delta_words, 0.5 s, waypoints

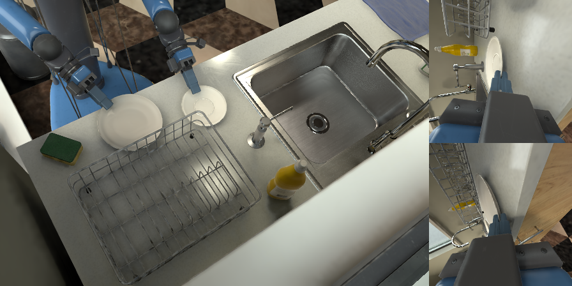R -205 974 578, 73 46 -51, -38 89 26, 3. L 57 973 653, 45 43 -79, -21 90 37, 2. Camera 998, 11 89 43, 99 -12 0

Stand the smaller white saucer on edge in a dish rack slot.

R left 11 up 118 near 26 tipnear 10 ccw 2 tipleft 7 close 3 L left 7 up 73 away 11 tipnear 4 ccw 6 tipleft 12 close 2
